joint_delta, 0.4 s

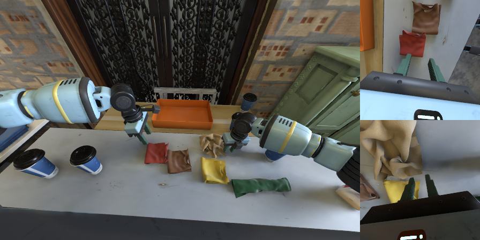R joints 87 41 -86 88 75 -76 41, 515 -236 63, -1 5 -100, 11 -99 -5, 28. L joints 114 43 -101 107 94 -72 -28, 471 166 207, 1 -17 -99, -100 1 -1, 45. Torso joints 460. Base. Head 3 45. Camera 161 4 630, 71 4 -71, 5 -100 0

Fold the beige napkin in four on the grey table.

R488487479476492533459500 L499498499499499500501500
